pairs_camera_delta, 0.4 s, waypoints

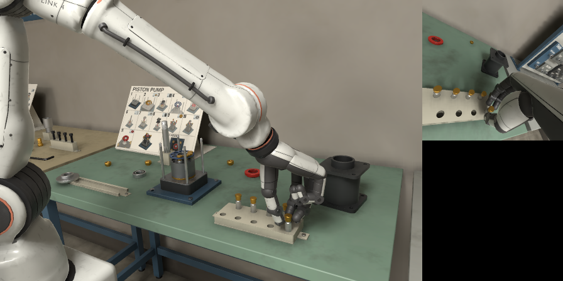R 167 163 731, 5 96 28, 88 -18 44, 17, tips 22 47 177, 34 85 178, 9 85 178, -14 57 94, -30 56 85. Base. Camera 432, -5 -96 -28

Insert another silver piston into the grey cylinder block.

position x=+0 y=+0 z=+0 rotation rx=+0.2 ry=-0.7 rz=-0.3 grip=-14 thumb thumb_x=+0 thumb_y=+8 thumb_z=+0 index index_x=+0 index_y=-8 index_z=+0 middle middle_x=+0 middle_y=-8 middle_z=+0 ring ring_x=+0 ring_y=+0 ring_z=+0 little little_x=+0 little_y=+0 little_z=+0 | base forward=+0 left=+0 turn_left=+0.0
